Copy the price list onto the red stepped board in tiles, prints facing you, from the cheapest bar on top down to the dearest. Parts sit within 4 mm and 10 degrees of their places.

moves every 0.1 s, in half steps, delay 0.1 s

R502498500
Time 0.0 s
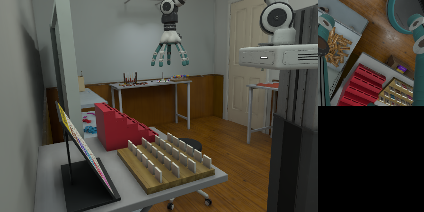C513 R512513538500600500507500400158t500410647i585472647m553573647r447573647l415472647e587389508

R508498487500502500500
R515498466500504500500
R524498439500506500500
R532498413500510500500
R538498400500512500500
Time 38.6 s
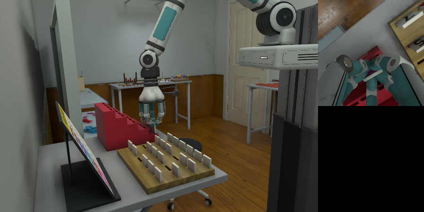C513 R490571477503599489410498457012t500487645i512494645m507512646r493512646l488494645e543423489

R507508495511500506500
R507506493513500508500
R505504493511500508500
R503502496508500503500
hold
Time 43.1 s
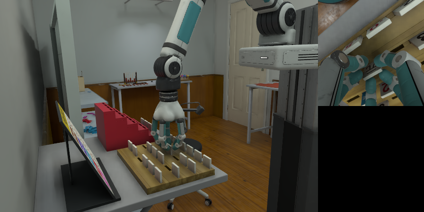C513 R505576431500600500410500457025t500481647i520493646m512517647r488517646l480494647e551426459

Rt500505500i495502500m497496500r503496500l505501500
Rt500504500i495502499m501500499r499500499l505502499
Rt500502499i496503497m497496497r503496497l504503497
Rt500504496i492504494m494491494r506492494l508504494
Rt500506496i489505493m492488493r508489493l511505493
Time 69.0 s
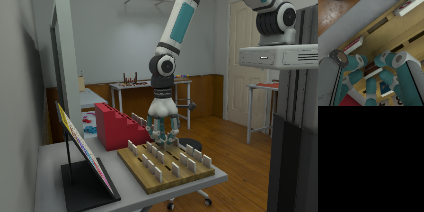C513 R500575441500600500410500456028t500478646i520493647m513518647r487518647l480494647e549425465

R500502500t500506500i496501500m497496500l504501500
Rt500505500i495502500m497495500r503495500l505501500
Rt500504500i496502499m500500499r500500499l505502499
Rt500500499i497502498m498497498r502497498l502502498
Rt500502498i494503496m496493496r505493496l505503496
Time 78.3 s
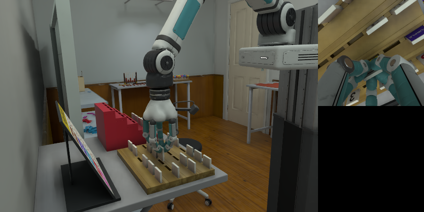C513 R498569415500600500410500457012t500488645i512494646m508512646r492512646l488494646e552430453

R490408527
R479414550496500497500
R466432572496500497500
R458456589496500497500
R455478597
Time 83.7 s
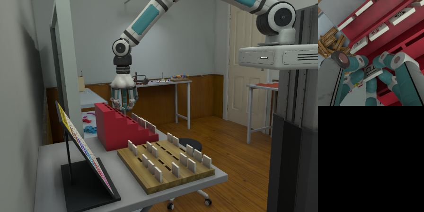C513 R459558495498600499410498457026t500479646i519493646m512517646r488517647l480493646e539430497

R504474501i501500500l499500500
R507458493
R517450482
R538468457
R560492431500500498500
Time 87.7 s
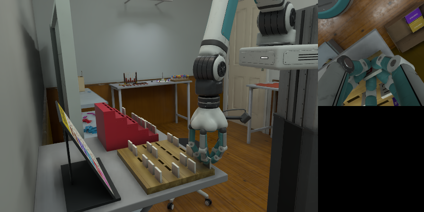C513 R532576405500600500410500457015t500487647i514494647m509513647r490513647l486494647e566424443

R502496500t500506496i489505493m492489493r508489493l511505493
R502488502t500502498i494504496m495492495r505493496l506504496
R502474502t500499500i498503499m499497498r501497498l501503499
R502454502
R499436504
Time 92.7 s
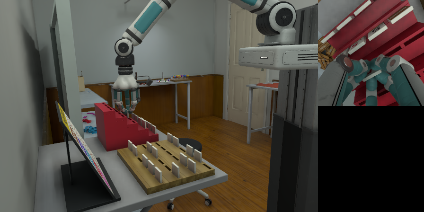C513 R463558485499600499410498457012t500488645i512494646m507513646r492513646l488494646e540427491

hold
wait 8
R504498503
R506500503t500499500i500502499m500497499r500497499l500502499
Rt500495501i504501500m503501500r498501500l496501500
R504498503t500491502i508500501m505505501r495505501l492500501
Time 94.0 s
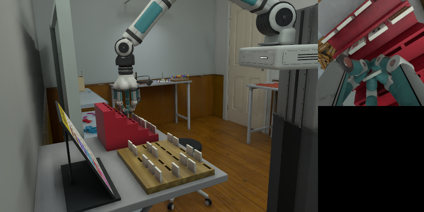C513 R463558485499600499410498457012t500487645i512494646m508513646r492513646l488494645e540427492

Rt500491501i508499501m505505500r495505501l491499501
R504494503t500495501i508499501m505505500r495505501l492499501
R504486503t500498500i504499500m502502500r498502500l496499501
R504474501i501500500l499500500
R505460495
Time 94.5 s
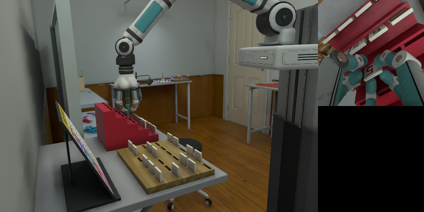C513 R464557485499600499410498457029t500478647i522493647m513518646r487518647l478493646e541426492

R507452481l501500500
R519466450
R529486419
R533502402
R536508398
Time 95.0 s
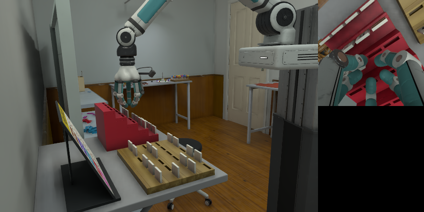C513 R467549475499600499410498457029t500478646i521493646m513518646r487518646l479493647e545420487

R538512400500500498500
R535514402
R531520401
R527528405
R517544416
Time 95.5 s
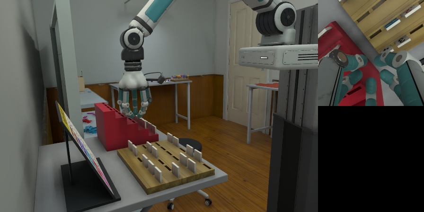C513 R476553447499600500410499457029t500478646i521493646m513518646r487518646l479493647e548422473

R507558432
R498560455500500498500
R493552477
R495536491
R498522498
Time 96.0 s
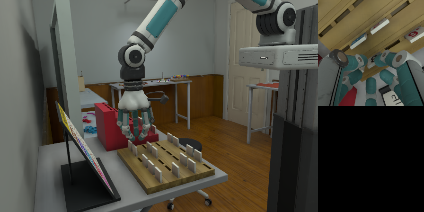C513 R477567431501600501410501457029t500478646i521493646m513518646r487518646l479493647e544434463

hold
R502502502
R502498502
hold
R502498502
R502506502
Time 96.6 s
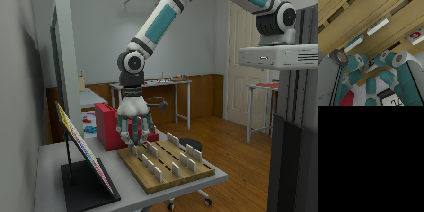C513 R477571430500600500410500457029t500478646i521493646m513518646r487518646l479493647e543437462

R502512502
R502518502
R500518502t500501500i499501500m499499500r501499500l501501500
R500512502t500505500i495502500m497496500r503496500l505502500
R500506500t500508500i492503500m495493500r505494500l508503500
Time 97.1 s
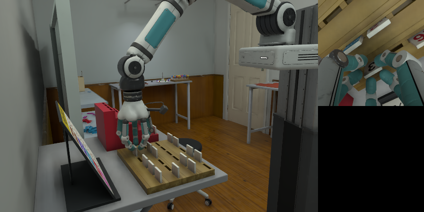C513 R477575430500600500410500457029t500478646i521493646m513518646r487518646l479493647e542440462

Rt500506500i495501500r504494500l505501500
Rt500505500i495502500l505502500
Rt500501500i497501499m499498499r501498499l503501499
Rt500503498i493503496m496494496r504495496l507503496
Rt500506496i489505493m493490493r506491493l511505493
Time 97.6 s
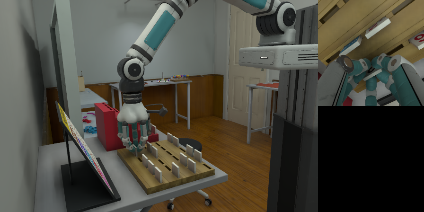C513 R476576430500600500410500457015t500486647i515494647m509514647r491514647l485494648e542441461

Rt500506496i489505493m493490493r507490493l511505493
R502488502t500502498i494504496m496494496r503494496l506504496
R502476502t500498501i499502499m499497499r501498499l501502499
R501460504
R505446505
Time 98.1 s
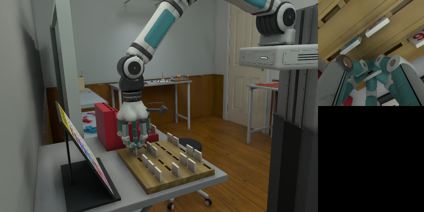C513 R476574430500600500410500457012t500488645i512494645m508512646r492512645l488494645e542439462

R508426513496500499500i498503499l502503499
R512414528
R507416549496500499500
R501428567494500499500
R489450583494500497500
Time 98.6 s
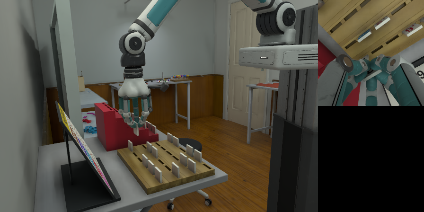C513 R478555435500600498410499457013t500487645i512494646m508513646r492513646l488494646e548424468

R482468592494500497500
R477486598494500497500
R473494597
R473502595496500499500
R476506588496500499500
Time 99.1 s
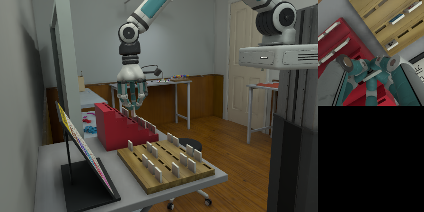C513 R472547459502600492410499457013t500487645i512494646m508513646r492513646l488494646e547419482

R482512572496500499500
R487518553
R492518529498500500500
R498516512
hold
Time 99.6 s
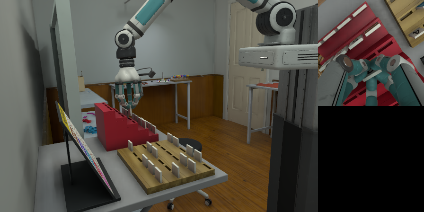C513 R467551476503599489410498457013t500487645i512494646m508513646r492513646l488494646e543423490

R502500500
R502498500
hold
hold
hold
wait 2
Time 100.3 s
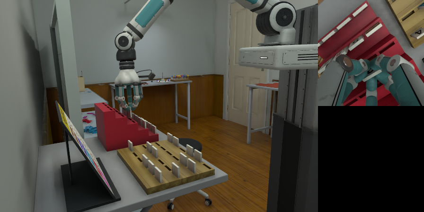C513 R467553476503599489410498457013t500487645i512494646m508513646r492513646l488494646e543424490

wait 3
R502502502
R502506500
R501508504
R501508508
R499508510
R499508508502500500500
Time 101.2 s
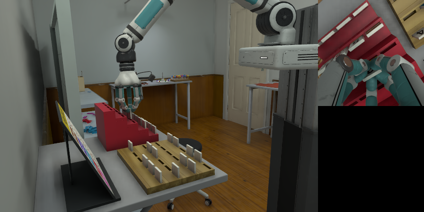C513 R467555476503599489410498457013t500487645i512494646m508513646r492513646l488494646e542425490

R502508502506500503500
R507508495511500506500
R507506491513500506500
R505504493511500506500
R504502499507500505500
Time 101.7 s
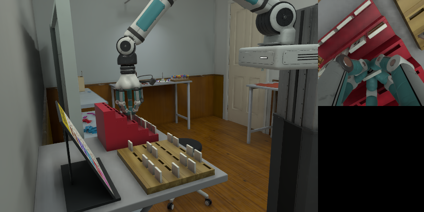C513 R467557476500600497410498457013t500487645i512494646m508513646r492513646l488494646e542425487

R504500501
R502498502500500500500
hold
hold
hold
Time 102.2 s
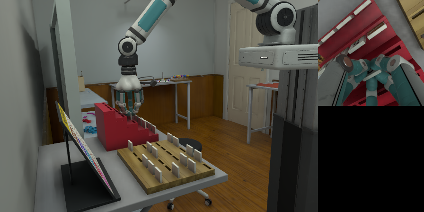C513 R467558475498600499410498457013t500487645i512494646m508513646r492513646l488494646e542425487

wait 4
R504500503i499503499m499497498
R506500503t500497501i502502500m501499499r499499500l498502500
Rt500493501i506500501m504503500r496503501l493500501
R504498503t500491501i508499501m505505501r495505501l491499501
Ri508499501m505505501r495505501l491499501
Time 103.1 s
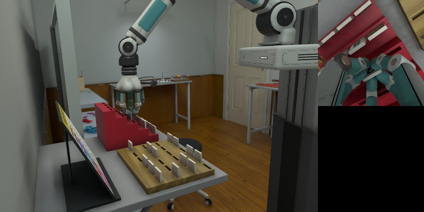C513 R468558475498600499410498457019t500482646i515494646m510515646r491515646l485494646e542425487

R504494503
R504486503l498500500
R502474502r499500500
R504460497
R510454487
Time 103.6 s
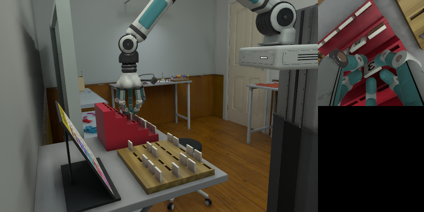C513 R468554475498600499410498457030t500477646i522493647m513519647r487518647l478493647e543423487

R526474459
R538502430
R546522413500500498500
R546528413
R546530415
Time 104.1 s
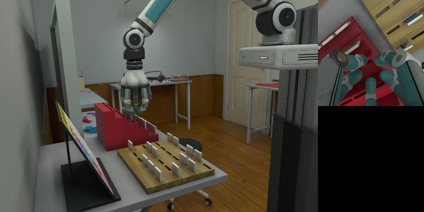C513 R476553459499600500410499457030t500477646i522493647m513519647r486518647l478493647e548419480

R545532417500500500500
R543538423500500498500
R539544433
R527546451
R518544472
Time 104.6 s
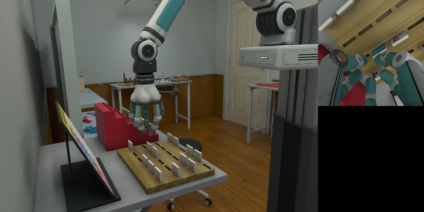C513 R488565437500600500410500457030t500477646i522493647m513519647r486518647l478493647e548425466

R510532489
R504520497
hold
R502500502
hold
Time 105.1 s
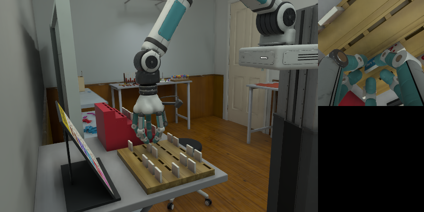C513 R489571436500600500410500457030t500477646i522493647m513519647r486518647l478493647e547429464

hold
R500506502
R500514502
R502520502
R502518502t500502500i498501500m499498500r502498500l502500500
R500512502t500505500i495502500m496495500r504496500l505501500
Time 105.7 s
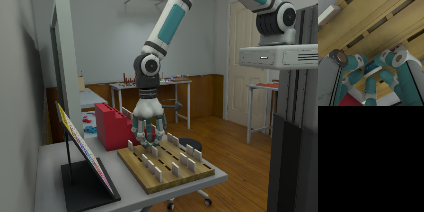C513 R488575436500600500410500457029t500478646i522493647m513518647r487518647l478493647e545431463

R500506502t500508500i491503500m495492500r505493500l508502500
Rt500505500i494502500m496495500r503495500l505502500
R502500500t500505500i494502499m496494499r504495499l505502500
Rt500501500i497502499m498497498r502498499l502501499
Rt500503498i493503496m496493495r504494496l506503496
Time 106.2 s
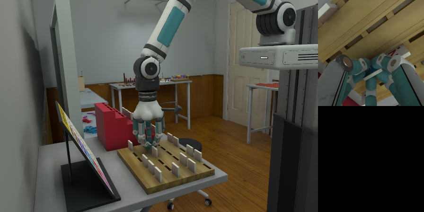C513 R488576435500600500410500457015t500486647i515494648m509513648r491513648l484494648e545432463

Rt500505496i490505493m493490493r506490493l510505493
R502496502t500507496i488506492m492489492r507489492l511505493
R502486502t500503499i493505496m495492496r505493496l506504497
R501474504t500499501i498503499m498496499r502497499l501503500
R501456504m498496498l501503499
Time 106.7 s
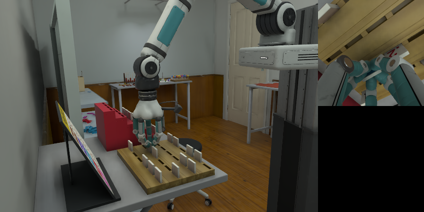C513 R488574435500600500410500457010t500489645i512494646m507511646r492512646l488493645e545432463

R499440510r502496498
R485430534496500499500
R472430561492500497500l502503499
R459434581492500497500
R458440587492500497500
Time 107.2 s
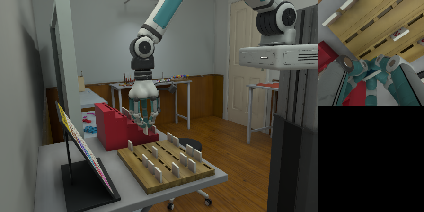C513 R482557447501600496410499457011t500487645i512493646m507512646r492512647l487493646e549420473

R458448587492500497500
R461458581494500497500
R467484566494500499500
R477510547
R488522527498500500500
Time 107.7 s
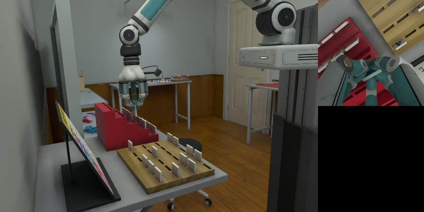C513 R473549464503599490410498457011t500487645i512494646m507512646r492512647l487493646e547419484

R497518510
R502510502
hold
hold
hold
hold
